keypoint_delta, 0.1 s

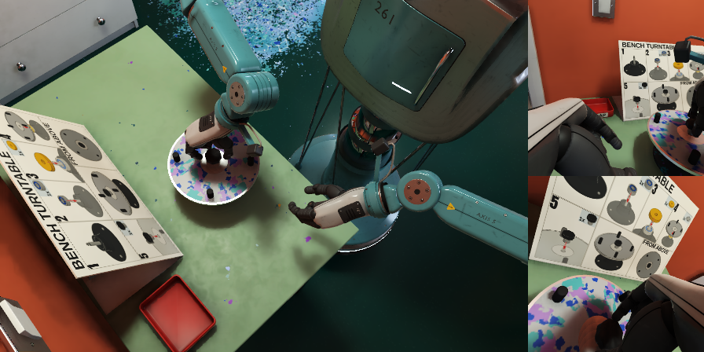R -77 780 399, 12 99 0, -99 12 1, 27, tips 15 18 125, 15 76 125, 6 44 74. L 106 747 291, -50 71 50, 71 0 70, 17, tips 16 -25 124, 15 -70 126, 7 -44 74. Base. Camera 899, 4 91 41, 100 -4 0

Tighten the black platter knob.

R500500492491500538510500497t500500500i500500500m500500500 L500500500497500497503500503t500500500i500500500m500500500 B500500500
